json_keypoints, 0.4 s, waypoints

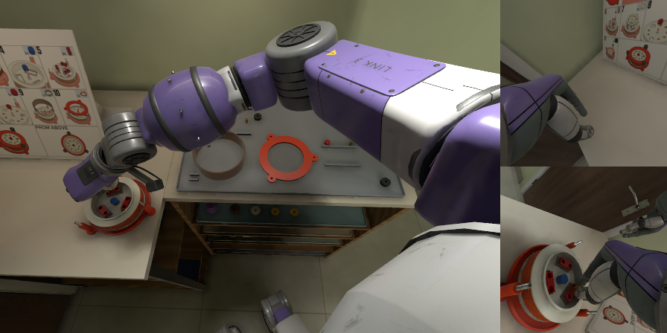R 484 145 56, 43 9 -90, -9 99 6, 0, tips 15 37 125, 16 54 126, 6 44 66, -10 41 59. L 511 364 134, 0 0 -100, -71 -71 0, 9, tips 15 -29 124, 15 -64 125, 7 -43 74, -10 -40 66. Base. Head -29 60. Camera 130 -33 533, 44 -25 -86, -49 -87 0
{"right": {"points": [432.8, 133.9, 163.5, 485.2, 134.6, 55.1, 483.5, 154.5, 56.3], "thumb": [14.9, 36.6, 124.6], "index": [16.2, 54.3, 125.9], "middle": [6.5, 43.9, 66.3], "ring": [-10.1, 41.4, 59.3]}, "left": {"points": [511.3, 363.8, 253.6, 501.1, 353.4, 133.5, 521.9, 374.2, 133.6], "thumb": [14.8, -29.1, 124.0], "index": [15.2, -64.0, 125.4], "middle": [6.7, -43.1, 73.8], "ring": [-9.9, -40.0, 66.0]}, "base": [0.0, 0.0, 0.000], "head": [-0.510, 1.041]}

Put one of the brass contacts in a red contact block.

{"right": {"points": [432.7, 134.0, 159.4, 485.1, 134.7, 50.9, 483.4, 154.6, 52.1], "thumb": [15.9, 43.5, 122.1], "index": [17.2, 46.8, 123.5], "middle": [6.4, 43.9, 66.2]}, "left": {"points": [511.4, 363.4, 253.3, 501.2, 353.5, 133.3, 521.7, 373.9, 133.4], "thumb": [14.9, -29.0, 124.0], "index": [15.2, -63.5, 125.4], "middle": [6.7, -43.2, 73.6], "ring": [-9.9, -40.0, 65.8]}, "base": [0.0, -0.3, 0.000], "head": [-0.511, 1.040]}
